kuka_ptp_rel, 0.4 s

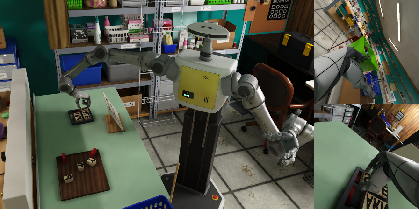R joints 1 92 -69 48 -46 83 -19, 129 -778 45, -1 0 -100, -74 67 1, 23, tips 14 23 134, 17 76 135, 7 49 68, -11 47 60. L joints -3 36 49 127 -109 60 -88, 484 437 468, 74 -67 12, -67 -70 24, 104, tips 9 10 133, 25 -112 135, 6 -113 135, -11 -113 131. Torso joints 791. Base. Camera 1507 389 1199, -77 -35 -53, -44 90 6

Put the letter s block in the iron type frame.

R: PTP_REL {A1 0.47, A2 -1.37, A3 -0.17, A4 -1.44, A5 -0.44, A6 0.05, A7 -0.11}
R: GRIP(7.7)
